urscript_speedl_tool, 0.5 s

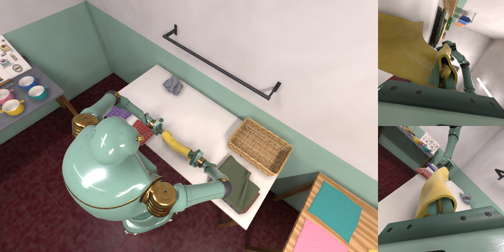R 41 1149 497, -76 9 64, 32 -81 49, 9. L -83 1152 595, 77 9 -63, 14 -99 3, 9. Base. Camera 1288, 5 86 51, 100 -6 0

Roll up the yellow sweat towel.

speedl(in_tool([0.000, 0.000, 0.001, 0.00, 0.00, 1.02]), a=5) # right
rq_move(242) # right
speedl(in_tool([0.000, -0.001, 0.001, 0.00, -0.01, -1.02]), a=5) # left
rq_move(240) # left
set_base([0.000, 0.000, 0.000])
